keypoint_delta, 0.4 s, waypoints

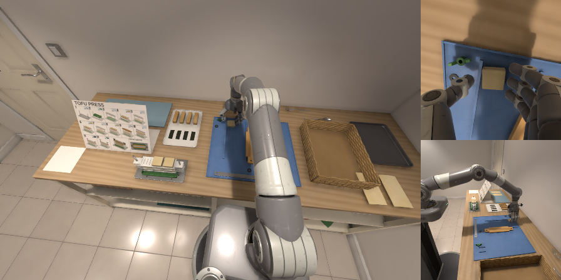R 138 818 746, -5 100 0, 100 5 2, 64, tips 0 -45 176, 30 43 178, 0 42 178, -30 42 178. Base. Head 10 55. Camera 872, 0 82 57, 100 0 0

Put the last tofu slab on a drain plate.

R501517500495500501504500501t500500500i500499500m500500500r500500500 B500500500
